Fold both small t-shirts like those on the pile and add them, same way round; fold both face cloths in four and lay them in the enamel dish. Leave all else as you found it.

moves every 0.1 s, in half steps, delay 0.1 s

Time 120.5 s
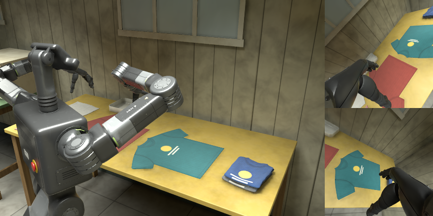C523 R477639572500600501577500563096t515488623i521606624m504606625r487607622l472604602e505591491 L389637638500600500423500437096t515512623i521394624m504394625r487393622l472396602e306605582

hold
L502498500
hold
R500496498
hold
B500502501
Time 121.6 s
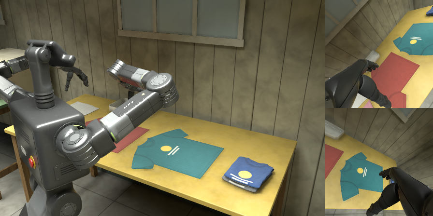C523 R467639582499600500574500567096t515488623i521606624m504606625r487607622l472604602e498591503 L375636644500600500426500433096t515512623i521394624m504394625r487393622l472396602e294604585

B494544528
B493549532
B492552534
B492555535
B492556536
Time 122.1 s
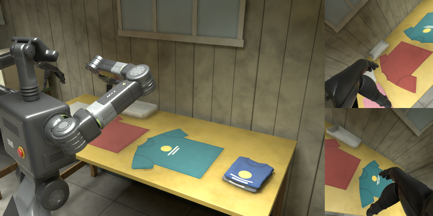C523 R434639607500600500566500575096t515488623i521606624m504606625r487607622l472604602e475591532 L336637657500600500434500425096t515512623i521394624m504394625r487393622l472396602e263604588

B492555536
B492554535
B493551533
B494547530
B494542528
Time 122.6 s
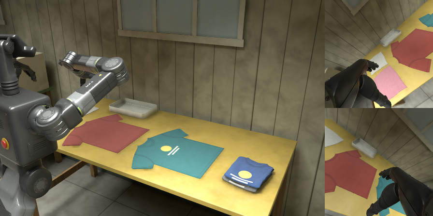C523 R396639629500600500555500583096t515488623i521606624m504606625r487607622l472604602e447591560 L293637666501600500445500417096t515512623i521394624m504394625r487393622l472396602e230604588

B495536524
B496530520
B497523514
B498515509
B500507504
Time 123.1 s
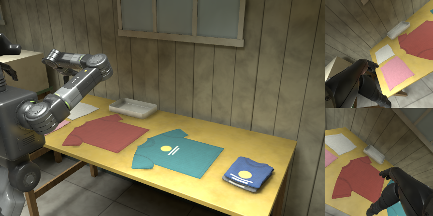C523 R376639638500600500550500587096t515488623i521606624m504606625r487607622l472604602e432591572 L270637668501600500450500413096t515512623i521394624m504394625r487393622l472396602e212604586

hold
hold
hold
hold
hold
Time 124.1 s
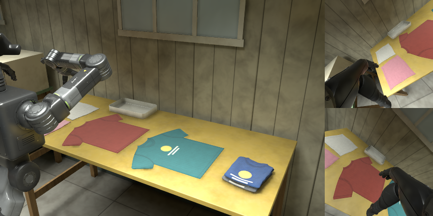C523 R376639638500600500550500587096t515488623i521606624m504606625r487607622l472604602e431591573 L270636668500600500451500413096t515512623i521394624m504394625r487393622l472396602e212604586

hold
B506500500
B517500500
B530499500
B542499499
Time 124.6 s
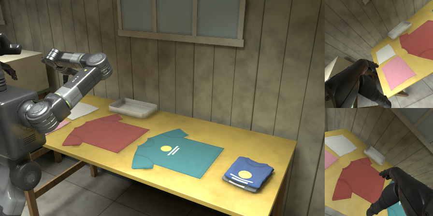C523 R378638643500600501549499587096t515488623i521606624m504606625r487607622l472604602e434591579 L272636672501600500451501413096t515512623i521394624m504394625r487393622l472396602e216604593

B551499499
B555498499
B555498499
B550499499
B541499499
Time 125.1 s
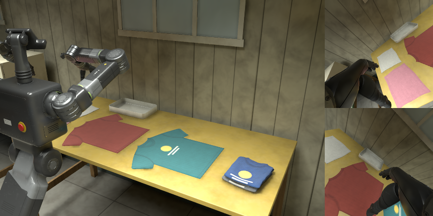C523 R395639669499600500550501587096t515488623i521606624m504606625r487607622l472604602e449591603 L290637700500600499450500413096t515512623i521394624m504394625r487393622l472396602e231604617

B530499500
B518500500
hold
hold
hold
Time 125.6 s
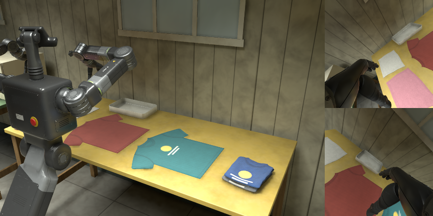C523 R399639676500600500550500587096t515488623i521606624m504606625r487607622l472604602e454591610 L293636706500600500450500413096t515512623i521394624m504394625r487393622l472396602e235604624

hold
hold
hold
hold
hold
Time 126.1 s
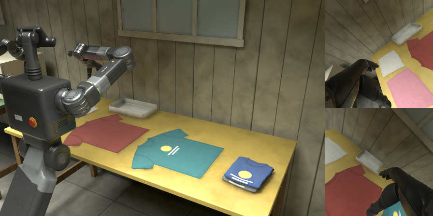C523 R399639676500600500550500587096t515488623i521606624m504606625r487607622l472604602e454591610 L294637706500600500450500413096t515512623i521394624m504394625r487393622l472396602e235604625

hold
hold
hold
R516506498t500505501i500495501m500495500r500495500l500497502 L520504501t500495501i500505501m500505500r500505500l500503502
R528514496t500510501i500490501m500489500r500489500l500492504 L539512505t500490501i500510501m500511500r500511500l500508504
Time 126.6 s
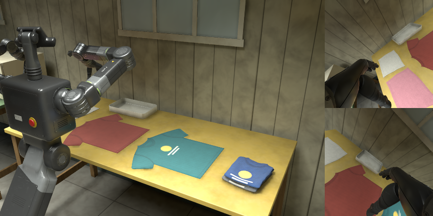C523 R400639676500600500550500587096t515489623i521604625m504605625r487605622l472604603e455591610 L294637706500600500450500413096t515511623i521396625m504395625r487394622l472396603e235604625

R538520497t500511501i500488501m500488500r500488500l500491504 L553518507t500489501i500512501m500512500r500512500l500509504
R540522497t500513500i500488500m500488500r500488500l501492504 L556518509t500487500i500512500m500512500r500512500l501508504
R542524497t500512500i500489500m500488500r500488500l501494503 L560520508t500488500i500511500m500512500r500512500l501506503
R542528497t500512500i500489500m500488500r500488500l500490502 L564524508t500488500i500511500m500512500r500512500l500510502
R546530496t500512500i500489500m500488500r500488500l500490502 L568528509t500488500i500511500m500512500r500512500l500510502
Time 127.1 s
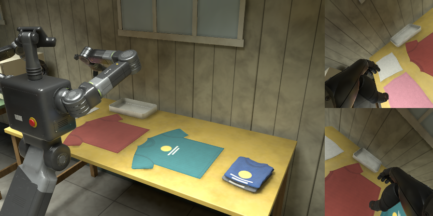C523 R409645675500600500550500587062t515508624i521585626m504585625r488585622l473590609e462595606 L308642708500600500450500413062t515492624i521415626m504415625r488415622l473410609e238610637

R548532496t500506500i500498500m500499500r500495500l500492500 L570530511t500495500i500502500m500501500r500505500l500508500
R552534495t501519497i500492499m500496499r500496500l500494500 L574532513t501481497i500508499m500504499r500504500l500506500
R552538497t500501500i500497500m500496500r500498500l500497500 L578534512t500499500i500503500m500504500r500503500l500503500
R552540499t500506500i500494500m500496500l500497500 L580538512t500494500i500506500m500504500l500503500
R552542499t499494501i500501500m500498500 L580540514t499506501i500499500m500502500r500501500
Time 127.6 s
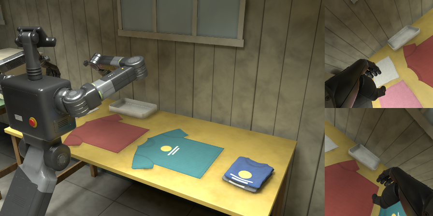C523 R422655675500600500550500587041t515520624i521576625m504577625r488578622l472580609e470602600 L327651712500600499450500413041t515480624i521424625m504423625r488423622l472420609e249629656

R554544499i500501500l500499500 L582544514i500499500l500501500
R552546499t500496500 L584544513
R553548501 L585546515
R551548502 L585550515
R549550502 L583552516
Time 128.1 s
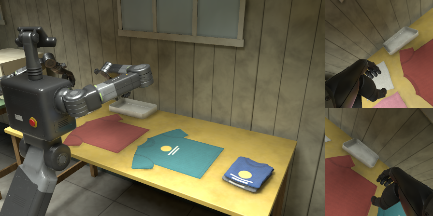C523 R436668676500600500550501587045t515517624i521577625m504577625r488577622l472579609e476609595 L349664716500600499450499413044t515483624i521423625m504423625r488423622l472421609e268645670

R547550504 L583552516
R547552506 L583554518e570534525
R545552506 L581554518
R543554509 L579554518
R541554509 L579556516
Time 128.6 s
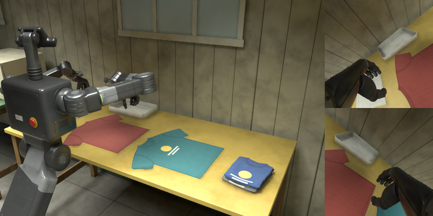C523 R447681678500600500550501587045t515517624i521577625m504577625r488577622l472579609e479617592 L369678722500600499450499413044t515483624i521423625m504423625r488423622l472421609e286654676

R537554509 L577556516
R536552512 L573554517
R532550512 L571554517502500500500
R530550512 L567554518
R526550513 L565552518
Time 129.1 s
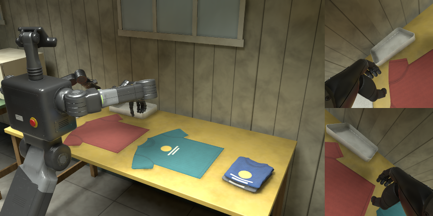C523 R456696681500600499550501587045t515517624i521577625m504577625r488577622l472579609e479625592 L388693726500600499450499413044t515483624i521423625m504423625r488423622l472421609e304661677

R524548513 L559550519
R522548513 L555550517
R522546511 L550550516
R520544512 L548550516
R516542512 L544546514
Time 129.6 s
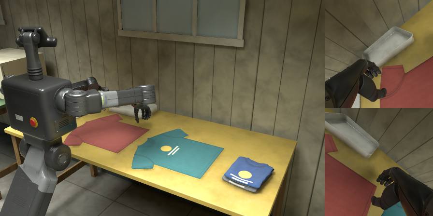C523 R462708685500600499550501587045t515517624i521577625m504577625r488577622l472579609e477632594 L403707731500600499450499413044t515483624i521423625m504423625r488423622l472421609e319664676

R514538512 L538542513
R513536510 L534542512
R511530511 L530538512
R509526509 L528530511
R505516505 L517516506
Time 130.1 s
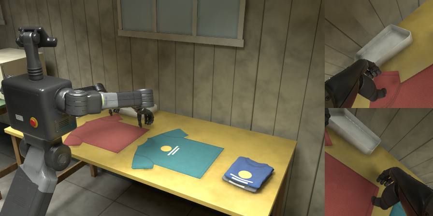C523 R466718688500600499550501587045t515517624i521577625m504577625r488577622l472579609e475637597 L412718735500600500450499413044t515483624i521423625m504423625r488423622l472421609e331665673

hold
hold
hold
L498498498
hold
hold
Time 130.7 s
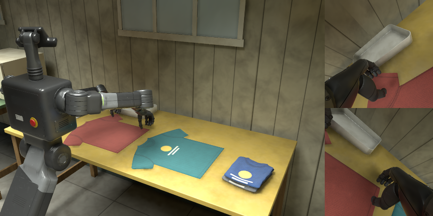C523 R466719688500600500550500587045t515517624i521577625m504577625r488577622l472579609e474638597 L413719735500600500450500413044t515483624i521423625m504423625r488423622l472421609e332665673

R500494498 L500496498
hold
R498496498
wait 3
R498502498 L498502498
R498506496 L498506498
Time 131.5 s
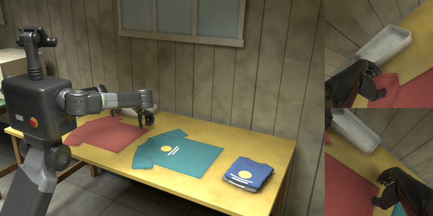C523 R466718688500600500550500587045t515517624i521577625m504577625r488577622l472579609e474638597 L413718735500600500450500413044t515483624i521423625m504423625r488423622l472421609e332665673

R498510496 L498512500
R498512496 L500512502
R498516498 L500514502
R498516496 L500514500
R498512496 L498512500
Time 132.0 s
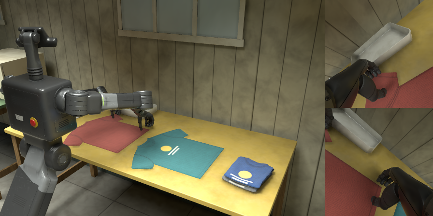C523 R466721688500600500550500587045t515517624i521577625m504577625r488577622l472579609e474640597 L413722736500600500450500413044t515483624i521423625m504423625r488423622l472421609e334666672

R498508496 L498510500
R498504498
hold
hold
R500500500
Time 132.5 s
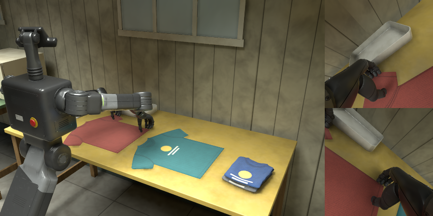C523 R465724688500600500550500587045t515517624i521577625m504577625r488577622l472579609e473641598 L413724736500600500450500413044t515483624i521424625m504424625r488423622l472421609e335666671

Rt500503500i500497500m500498500r500497500l500498500 Lt500497500i500503500m500502500r500503500l500502500
R498500498t500504500i500498500m500499500r500494500l500495500 Lt501494499m500501500r500506500l500506500
R498500498t501515498i500493499m500497500l500495500 Lt501482497i500509499m500504500
Rt500502500i500499500m500500501r500498500l500498500 Lt502472492i500515497m500507498r500504500l500504500
Rt501510498i500494499m500497499r500496500l500496500 Lt502478494m500507499r500503500l500503500
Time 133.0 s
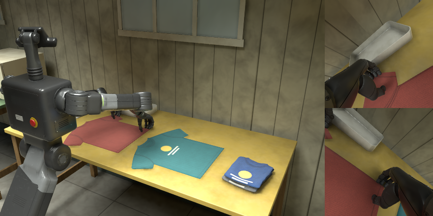C523 R465724688500600500550501587033t515525623i521571625m504574625r488572622l472574609e473641598 L413724736500600500450500413021t516466621i521433624m504428624r488429622l472427609e335666671

Rt501515496i500490498m500494498r500495500l500495500 L500500498t501492499i500506499m500505500r500505500l500505500
Rt501511498i500493499m500495499 Lt498522506i500487503m500496502r500496500l500497500
Rt500503500r500497500l500497500 Li500484503m500494502r500495500l500495500
Rt499496502m500499501r500497500l500497500 Li500484502m500493501
Rt499495502i500501501m500499501r500497500l500497500 Lt500508501i500489501m500495501
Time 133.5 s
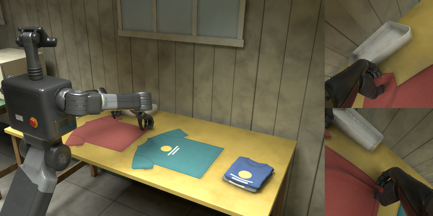C523 R465724688500600500550500587019t516534622i521565624m504569624r488566622l472568609e473641598 L413724736500600500450500413036t515477624i521426625m504427625r488427622l472425609e335666671

Rt499496502r500497500l500497500
Rt500497501i500500501m500499500l500497500 L498498498t500503500
Rt500499500i500498500m500498500r500498500 Li500497500
Rr500498500l500498500 Li500499500
Rm500498500 Lt500499500i500501500m500501500
Li500502500
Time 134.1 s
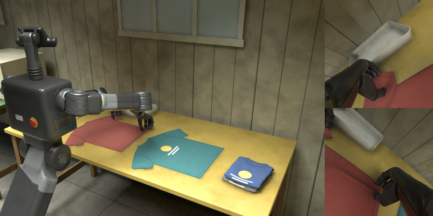C523 R465724688500600500550500587020t515531623i521564625m504567625r488562622l472564609e473641598 L413724736500600500450500413042t515480624i521421626m504425626r488426622l472424609e335666671

Rr500499500 Li500503500
Rt500499501 Li501504500m499502500
Rt500501500i500499500
Rt501513496i500492498m500496499l501499500 L498500500i500503499m500502499
Rt503527489i499484495m500492497r500499500 Li500503499
Rt504535482i499480492m500489496l500499500
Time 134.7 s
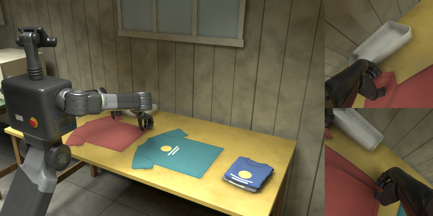C523 R465724688500600500550500587002t516543620i521557623m504562624r488561622l473563609e473641598 L413724736500600500450500413038t515480624i521426625m504427625r488426622l472424609e335666671

Rt503526486i499485494m500491497r500498500l500498500
Rt503521489i499483493r500497500l500497500
R498498498t504521488i499481492m500494498r500497500l500496500
Rt504521487i500479491m501493498r500496500l500496500
Rt505522487i502478491
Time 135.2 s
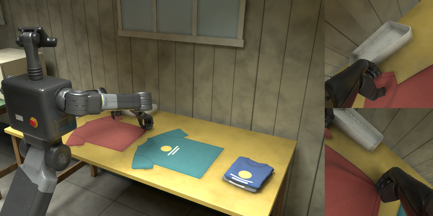C523 R465724688500600500550500587000t514550618i517559624m504556622r488557622l472558609e473641598 L413724736500600500450500413038t515480624i521427625m504427625r488426622l472424609e335666671

Rm501493498r500497500l500498500 Li499501501m500499501
Rt506523486i503478491m501493497l500498500
Rt506524486i503477491m501492497r500498500l500498500
Ri503477490l500498500 L498500498
Rt505525485i501477490m500491497r500498500
Rt505526484i500476489m500492497l500498500
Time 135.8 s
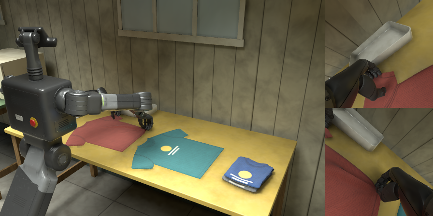C523 R465724688500600500550500587000t515549619i519558625m504554623r488552622l472555609e473641598 L413724736500600500450500413038t515480624i521428626m504427626r488426622l472424609e335666671

Rr500498500 Li500500499
Rt505527483i500475489m501492496
Rl500499500 Li501499499
Rt505528483r500499500
Rt504524485i497476488m500492496r500498500l500498500
Ri497478489
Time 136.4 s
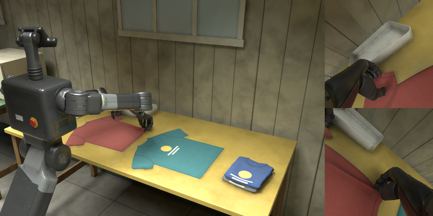C523 R465724688500600500550500587000t515555618i523553625m504551623r488550622l472552609e473641598 L413724736500600500450500413038t515480624i521427625m504427626r488426622l472424609e335666671

Li500499501
Rm501493497
Rt506521486
Lm500500499
hold
hold
L498498500i499500500
L498496500m500500501
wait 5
Li501500500
hold
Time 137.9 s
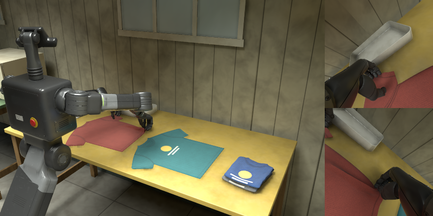C523 R465724688500600500550500587000t514556617i521554625m504551623r488549622l472551609e473641598 L413724736500600500450500413038t515480624i521427625m504427626r488426622l472424609e335666672

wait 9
L500500498
hold
hold
hold
hold
Li499500500
hold
hold
hold
hold
hold
Lm500500499
Li501499500
hold
hold
L498498498m500500501
hold
hold
hold
hold
hold
hold
hold
Li499500500
hold
hold
hold
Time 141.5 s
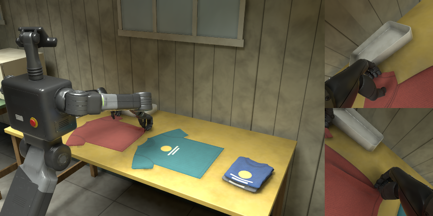C523 R465724688500600500550500587000t514556617i521554625m504551623r488549622l472551609e473641598 L413724736500600500450500413038t515480624i521427626m504427625r488426622l472424609e335666671

hold
Li500501501
hold
Li501501500
hold
hold
hold
hold
Li500499500
hold
hold
hold
hold
hold
hold
hold
Lm500499499
hold
Li499499500
Lm500500501
hold
hold
hold
hold
Li501500500
hold
hold
hold
hold
hold
Lm500501499
hold
hold
hold
Lm500499501
hold
hold
hold
hold
hold
hold
Li499500500
hold
hold
hold
hold
Li501500500
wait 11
Li500501501
hold
hold
hold
hold
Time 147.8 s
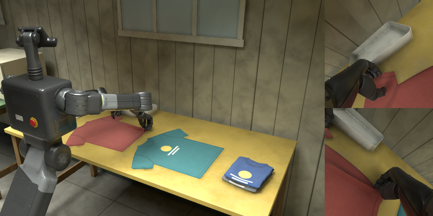C523 R465724688500600500550500587000t514556617i521554625m504551623r488549622l472551609e473641598 L413724736500600500450500413038t515480624i521427625m504427625r488426622l472424609e335666672

Li500500499
hold
hold
Li499499500
hold
hold
hold
hold
Li501500500
hold
hold
hold
hold
hold
hold
hold
Lm500500499
hold
hold
Li500499500
Lm500500501
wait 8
Li500500501
hold
hold
hold
hold
Li500500499
hold
hold
hold
hold
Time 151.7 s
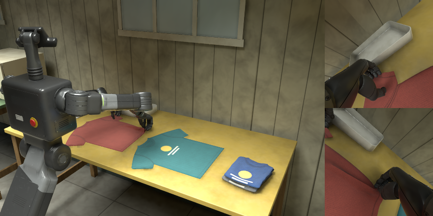C523 R465724688500600500550500587000t514556617i521554625m504551623r488549622l472551609e473641598 L413724736500600500450500413038t515480624i520427626m504427625r488426622l472424609e335666671

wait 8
Li499500501
hold
hold
hold
Li501499500
hold
hold
hold
Li500499499
hold
hold
hold
hold
hold
Lt500504500i500496501m500495500r500496500l500496500
L498496498i500495501
Lm500494500
Li500497500m500498500
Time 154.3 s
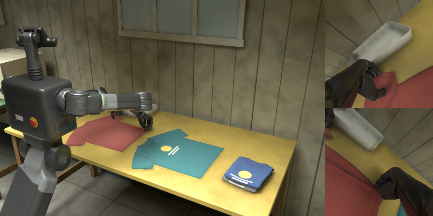C523 R465724688500600500550500587000t514556617i521554625m504551623r488549622l472551609e473641598 L413724736500600500450500413045t515483624i521422626m504423625r488423622l472421609e335666672

Lm500501500
Li500499500
Lm500501500
Li500501500
hold
Lt500495500i500505500m500505500r500505500l500505500
L500498498i500506500
Li500506500m500505500r500505500
